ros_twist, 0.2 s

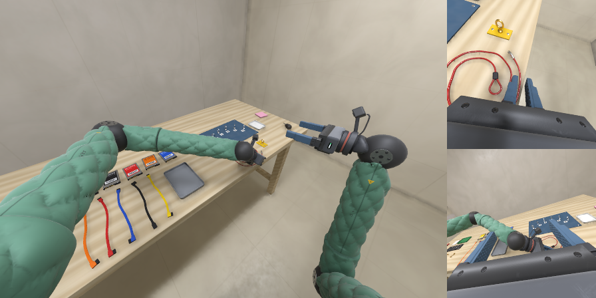R 583 -242 309, 66 74 -8, 73 -67 -12, 110. L 742 -185 28, 53 -52 -67, -71 -71 -1, 16. Camera 147 -1 573, 78 1 -63, 1 -100 0

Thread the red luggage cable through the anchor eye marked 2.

right_twist: {linear: {x: 0.000, y: 0.000, z: 0.000}, angular: {x: 0.00, y: 0.00, z: 0.00}}
right_gripper: {position: 0.110}
left_twist: {linear: {x: -0.001, y: 0.001, z: -0.007}, angular: {x: 0.00, y: 0.00, z: 0.00}}
left_gripper: {position: 0.016}
